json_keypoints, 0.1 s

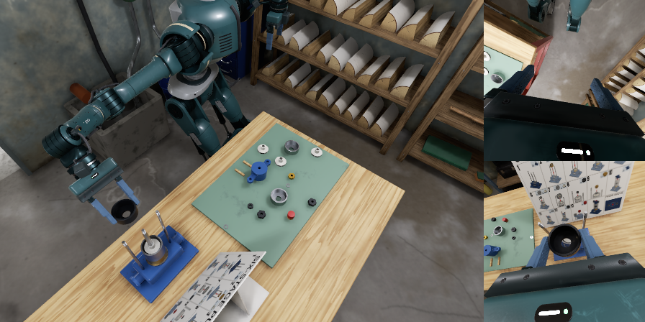R 206 -791 274, 72 -19 -67, -25 -97 0, 58. L 271 97 273, 0 0 -100, 0 100 0, 110. Base. Camera 599 -1000 937, -23 56 -79, 91 41 2
{"right": {"points": [119.5, -768.2, 354.8, 215.4, -752.9, 274.3, 195.8, -828.2, 274.2]}, "left": {"points": [271.1, 97.4, 392.8, 271.1, 162.5, 272.8, 271.1, 32.5, 272.8]}, "base": [0.0, 0.0, 0.000]}

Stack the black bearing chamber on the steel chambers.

{"right": {"points": [158.8, -777.4, 351.7, 253.5, -767.0, 271.2, 236.4, -832.7, 271.3]}, "left": {"points": [271.4, 97.6, 392.7, 271.3, 162.6, 272.7, 271.3, 32.6, 272.7]}, "base": [0.1, -0.1, 0.000]}
